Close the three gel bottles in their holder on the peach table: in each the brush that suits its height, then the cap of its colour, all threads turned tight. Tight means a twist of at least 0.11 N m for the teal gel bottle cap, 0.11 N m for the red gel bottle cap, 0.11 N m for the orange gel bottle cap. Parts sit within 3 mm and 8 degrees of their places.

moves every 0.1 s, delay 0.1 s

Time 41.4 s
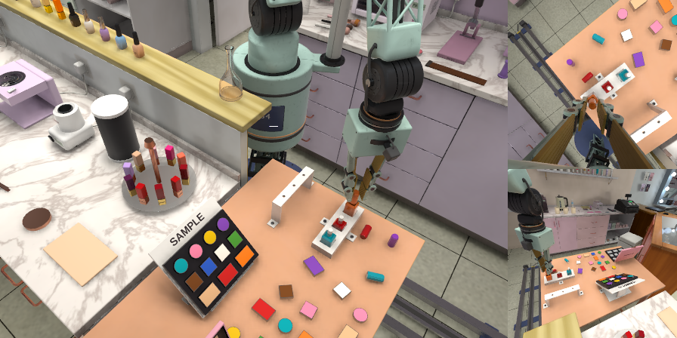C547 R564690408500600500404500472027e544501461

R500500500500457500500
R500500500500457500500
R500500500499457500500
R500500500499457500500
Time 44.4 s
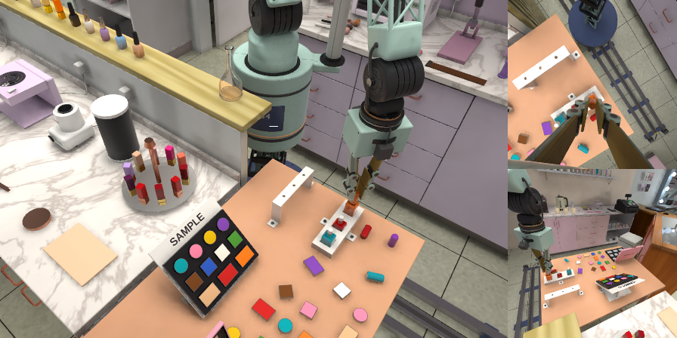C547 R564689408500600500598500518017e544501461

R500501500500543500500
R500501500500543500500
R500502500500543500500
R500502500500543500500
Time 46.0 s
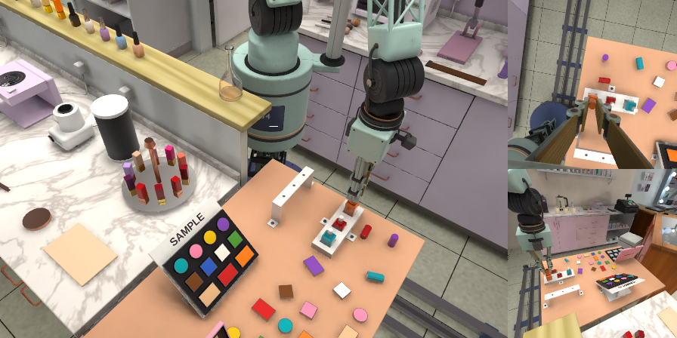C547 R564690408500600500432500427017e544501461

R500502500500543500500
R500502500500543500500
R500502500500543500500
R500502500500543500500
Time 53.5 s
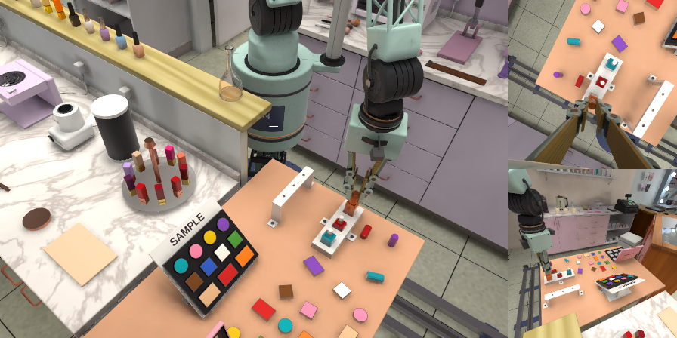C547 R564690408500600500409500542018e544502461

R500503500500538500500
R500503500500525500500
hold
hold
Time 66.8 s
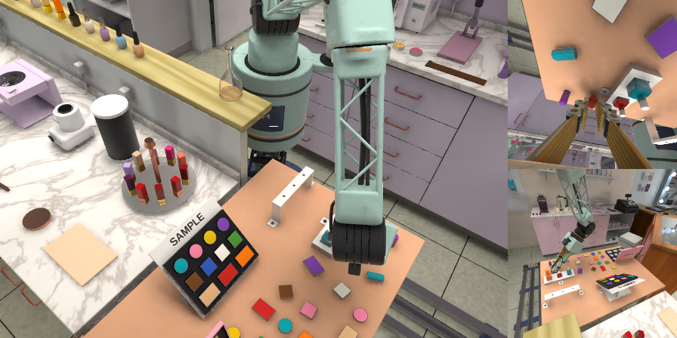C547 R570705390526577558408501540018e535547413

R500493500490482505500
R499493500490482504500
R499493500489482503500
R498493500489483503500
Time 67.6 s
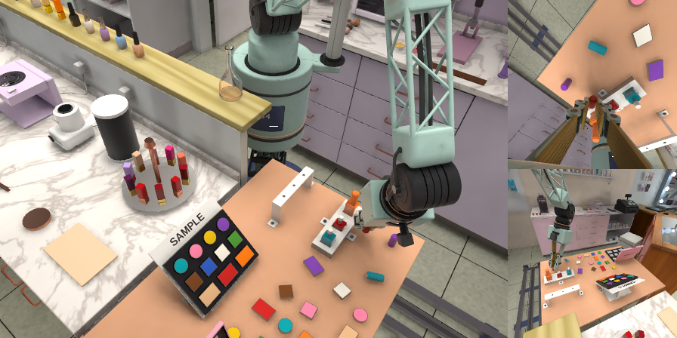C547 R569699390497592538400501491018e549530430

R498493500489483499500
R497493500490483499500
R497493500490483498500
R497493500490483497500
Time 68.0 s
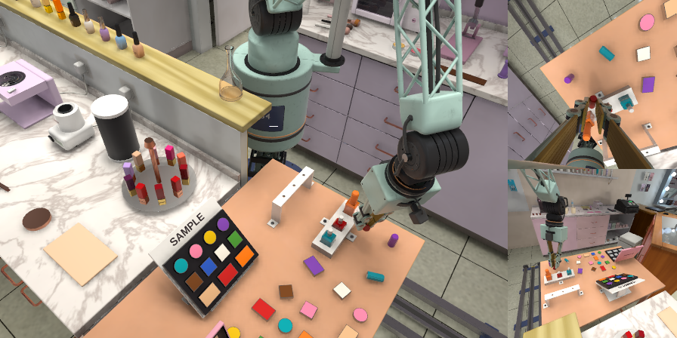C547 R568697390492597523406500467018e551521439

R496493501490483496500
R496493500491483496500
R496494500491483495500
R495494500492483494500
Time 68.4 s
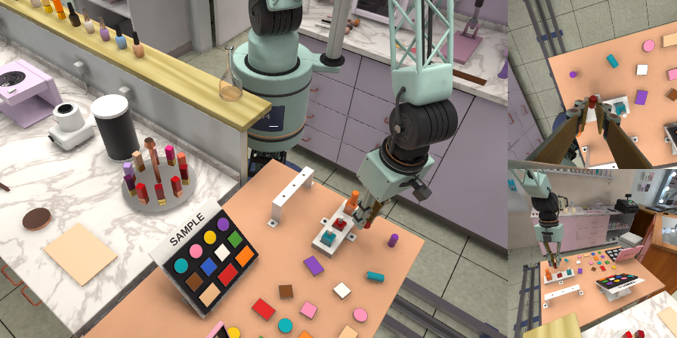C547 R567694390495600508417500444018e548513447

R494495500492483493500
R494495501492484493500
R494496501493484493500
R494496501494484493500
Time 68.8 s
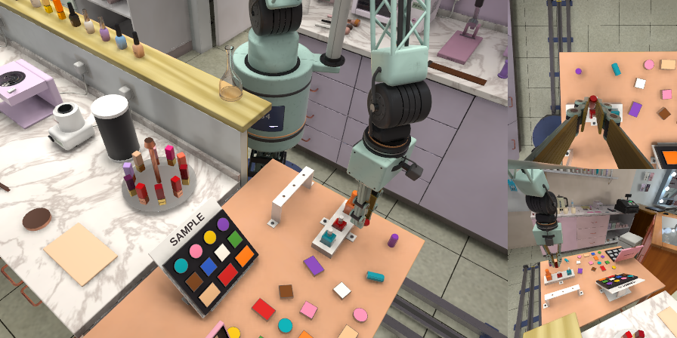C547 R564692391504600496433500426018e542507453

R495498501495486493500
R495498502496488493500
R495499501496488494500
R495500500497488494500
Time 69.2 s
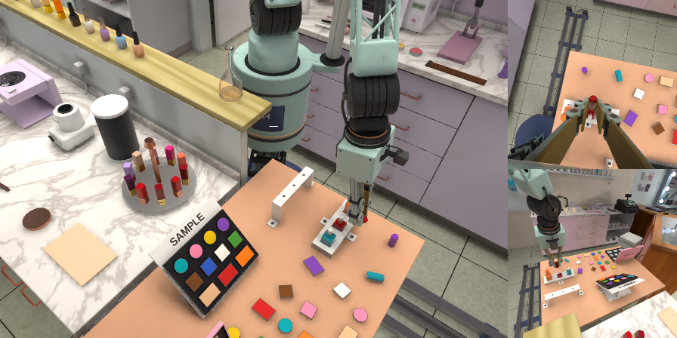C547 R562691391515599491448500414018e536504454

R496499500497489494500
R496499501497489494500
R495499502497488493500
R495500501498487492500
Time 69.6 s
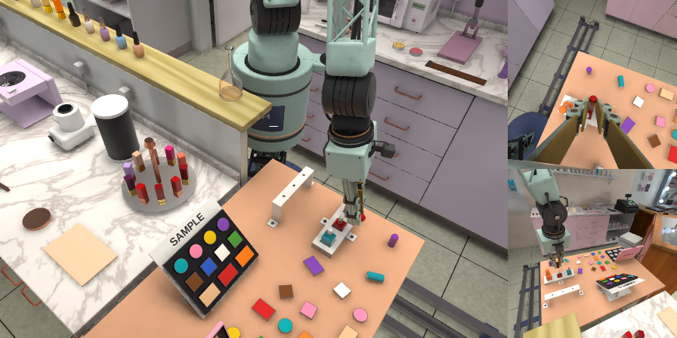C547 R560691391524596490463499407018e530504453

R494500500498486491500
R494500500498484491500
R494500501498483490500
R494500502498483489500
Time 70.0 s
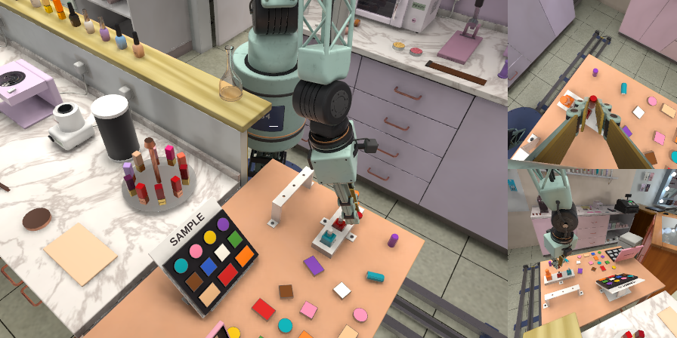C547 R558691392538592494484500401018e521507448

R493500501499483489500
R492500502500483489500
R492501502501483489500
R493500502502483489500
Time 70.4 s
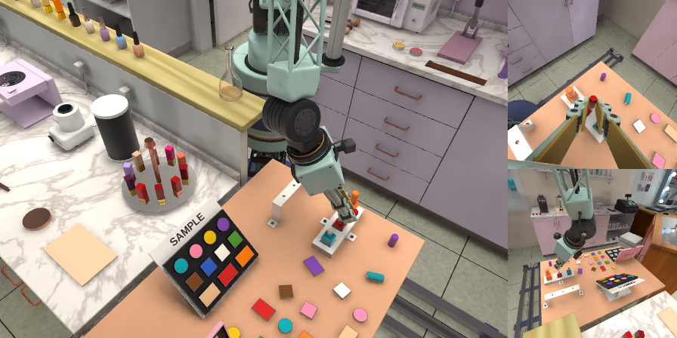C547 R555691392552586504509499400018e511512441

R493501502502483489500
R493502502503483489500
R493502502503483490500
R494502502504482490500
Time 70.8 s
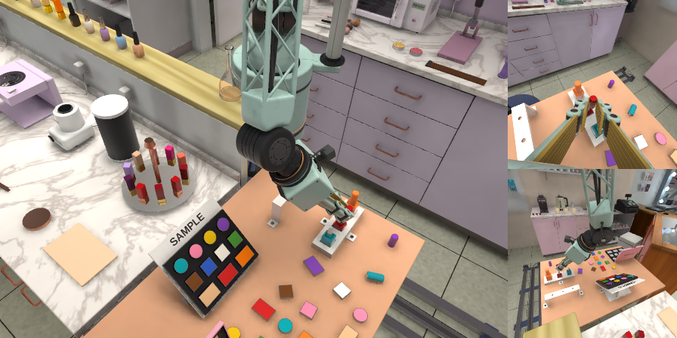C547 R552691393561577521533499406018e504522431

R495503502504485491500
R497505501503491495500
R499506501
R501504501500500500500
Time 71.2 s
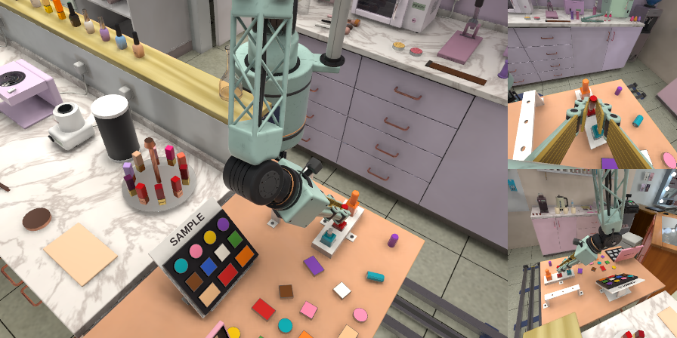C547 R550693394563571533547500412018e502530424

hold
R500500500
hold
hold
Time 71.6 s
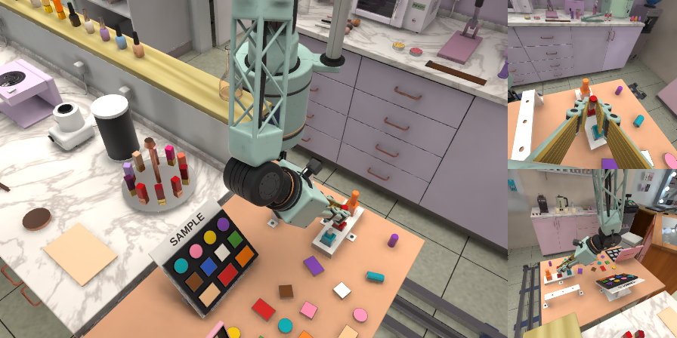C547 R550693394563571533546500411018e502530424

R500502500
R500505501
R500508500
R500509500
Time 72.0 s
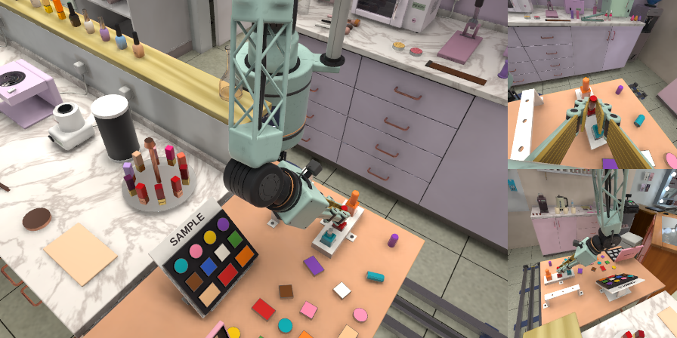C547 R550695394563571533546500411018e502532423

R499508499
R499506499
R500503499
R502502500
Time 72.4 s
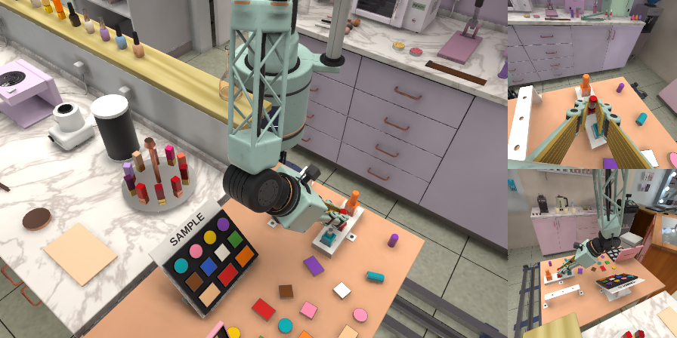C547 R550697393563570533546500411018e501534421

R502502501
R501502502
R499502502
R499503501
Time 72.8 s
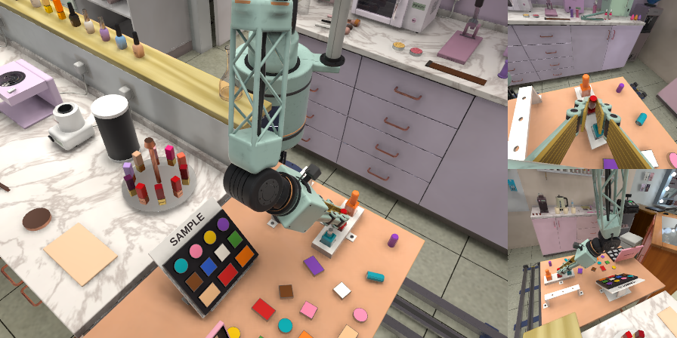C547 R550697394563571532546500411018e501533422

R500504500
R500504500
R500503500
hold
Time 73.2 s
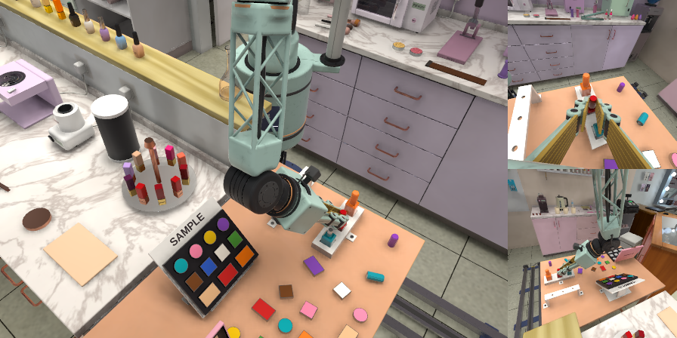C547 R550698394563570533546500411018e501534421

hold
R500502500500500501510
R500502500500500501509
hold
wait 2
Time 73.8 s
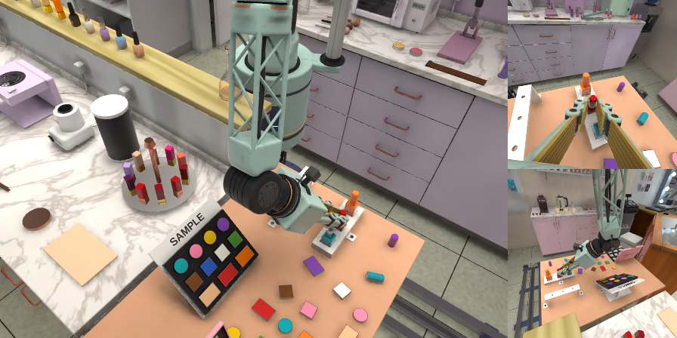C547 R550699394563571533546500411027e502534421

hold
hold
hold
R502499501496500506500
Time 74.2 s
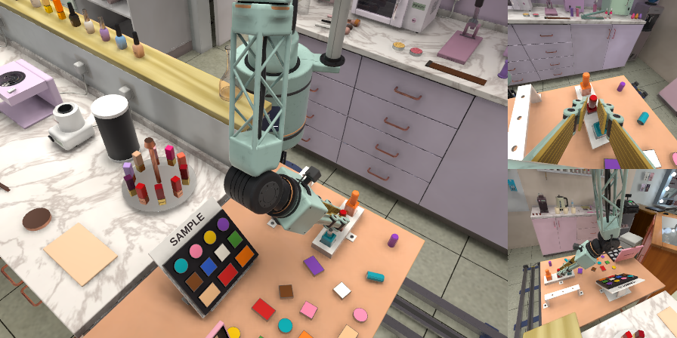C547 R550699394563571533546500411027e502534421

R503499502493500513500
R505496503492500517500
R503497501491500518500
R503497501491499518500
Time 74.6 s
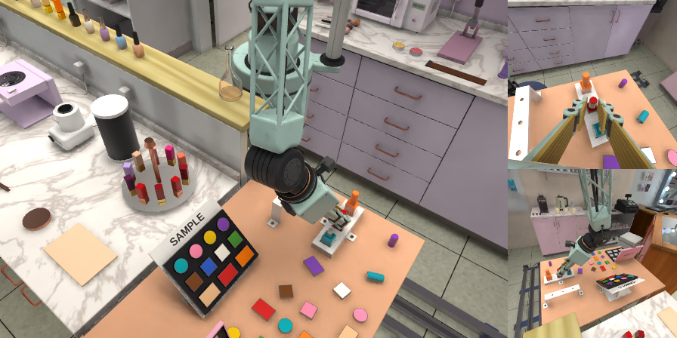C547 R552698394548584524546500411027e511523430

R504496502491499517500
R504497501492500517500
R504497502492500518500
R504497502492500518500
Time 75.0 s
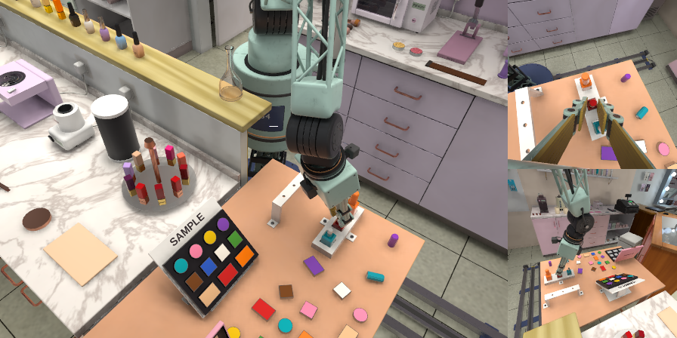C547 R553697395527595514546500411027e524513441

R504497501491500518500
R503497502492500517500
R504497501492499515500
R503498501494499511500
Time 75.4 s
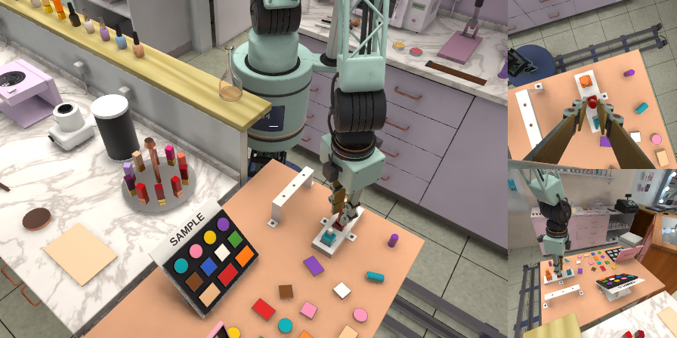C547 R554696396505600502546500411027e536508449

hold
hold
hold
R500500500501500500488
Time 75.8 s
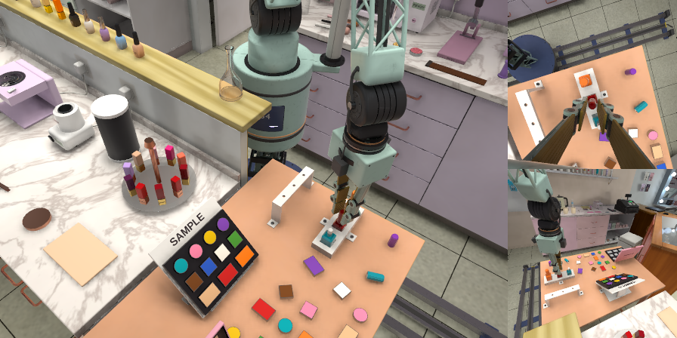C547 R555695396500600499547499412027e539507451

hold
hold
hold
hold
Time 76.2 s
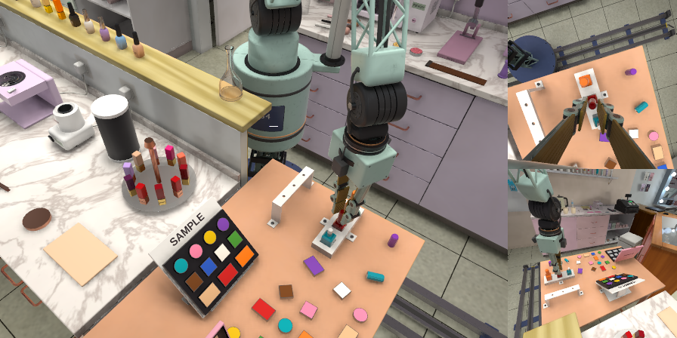C547 R555695396500600500547500411027e539507451

hold
hold
hold
hold
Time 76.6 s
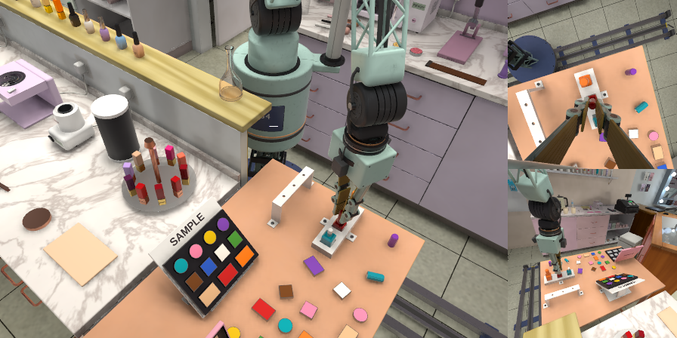C547 R555695396500600500547500411018e539507451

hold
R500500500500517500500
R500501500500533500500
R500501500500541500500
R500501500500541500500
